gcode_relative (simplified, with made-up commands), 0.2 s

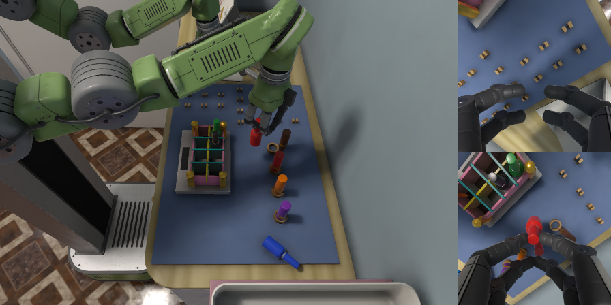R 581 -38 1058, 1 1 -100, 66 75 1, 10, tips 18 -14 146, 18 12 146, -18 4 146, -18 -6 146. L 463 215 999, 14 0 -99, -76 64 -11, 21, tips 18 18 130, 18 -19 131, -18 -19 131, -18 19 131. Base. Camera 480 -461 1570, 2 55 -83, 100 -1 2

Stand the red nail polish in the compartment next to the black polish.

T1 G91 G1 X-35.7 Y-20.6 Z-0.3 A-0.1 B-0.4 C0.5 S0.0
T2 G91 G1 X0.0 Y0.0 Z0.0 A0.0 B0.0 C0.0 S21.4
